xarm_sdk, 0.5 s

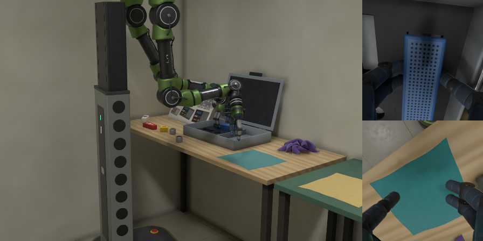R 430 -313 133, 0 1 -100, 26 97 1, 66, tips 0 -42 145, 12 41 147, -12 41 147. L 649 220 49, 0 0 -100, 97 24 0, 44, tips 0 29 144, 12 -31 146, -12 -31 146. Base. Camera -717 -2191 712, 40 89 -23, 91 -41 0
right.set_servo_cartesian([429.7, -312.9, 132.8, 179.6, 0.2, 165.0])
right.set_gripper_position(447)
right.move_thumb(0.0, -42.3, 145.4)
right.move_index(11.5, 41.1, 146.6)
right.move_middle(-11.5, 41.1, 146.6)
left.set_servo_cartesian([649.1, 219.8, 48.6, -179.9, 0.3, 103.9])
left.set_gripper_position(294)
left.move_thumb(0.0, 29.2, 144.2)
left.move_index(11.5, -31.5, 146.4)
left.move_middle(-11.5, -31.4, 145.7)
base.move(0.0, 0.0, 0.0)

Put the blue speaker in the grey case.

right.set_servo_cartesian([429.3, -313.4, 132.9, 179.6, 0.3, 165.0])
right.set_gripper_position(448)
right.move_thumb(0.0, -42.6, 145.4)
right.move_index(11.5, 41.4, 146.9)
right.move_middle(-11.5, 41.4, 146.9)
left.set_servo_cartesian([648.1, 221.4, 45.7, -180.0, 0.0, 104.1])
left.set_gripper_position(195)
left.move_thumb(0.0, 3.9, 135.3)
left.move_index(11.5, -8.0, 139.5)
left.move_middle(-11.5, -8.0, 139.5)
base.move(0.2, 0.0, 0.0)
